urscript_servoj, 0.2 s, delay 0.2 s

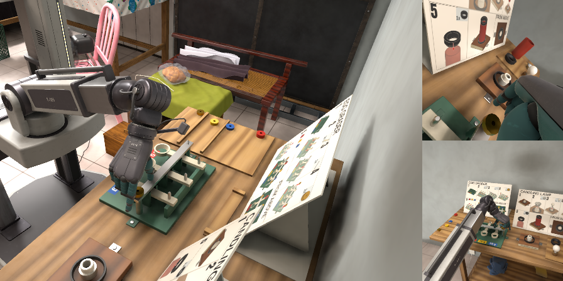R joints 2 111 103 -34 -98 64, 634 -122 83, -1 2 -100, 26 -97 -2, 61, tips 17 -12 120, 15 93 122, 7 36 86, -9 32 78, -18 32 70. Torso joints 413. Base. Camera 1021 -488 658, -39 69 -61, 83 55 9
servoj([0.0413, 1.9437, 0.103, -0.6012, -1.7030, 1.1103])
rq_move(88)
set_thumb([0.017, -0.012, 0.120])
set_index([0.015, 0.093, 0.122])
set_middle([0.007, 0.036, 0.086])
set_ring([-0.009, 0.032, 0.078])
set_little([-0.018, 0.032, 0.070])
set_torso([0.413])
set_base([0.000, 0.000, 0.0000])

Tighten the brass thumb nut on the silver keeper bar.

servoj([0.0578, 1.9532, 0.106, -0.6150, -1.6922, 1.0891])
rq_move(120)
set_thumb([0.015, 0.001, 0.122])
set_index([0.015, 0.093, 0.121])
set_ring([-0.009, 0.031, 0.078])
set_little([-0.018, 0.032, 0.071])
set_base([0.000, 0.000, -0.0004])
